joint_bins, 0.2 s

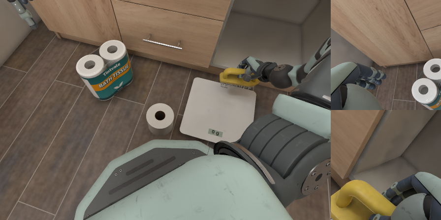R joints 144 55 -52 117 -45 26 -41, 355 -496 172, 27 16 -95, 83 -54 15, 9, tips 12 26 104, 17 51 106, 3 45 105, -11 43 102. L joints 155 11 46 90 43 -33 -3, 524 51 523, -8 -16 -98, -100 3 7, 81, tips 13 10 103, 18 -89 104, 3 -89 105, -11 -90 102. Torso joints 53. Camera 105 -30 764, 37 -20 -91, -47 -88 0

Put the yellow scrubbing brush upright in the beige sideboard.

126 126 130 97 141 110 158 0 128 128 128 128 128 128 128 128 128 128 128 128 128 128 128 128 128 128 128 255 128 128 128 128 128 128 128 128 128 128 128 128 128
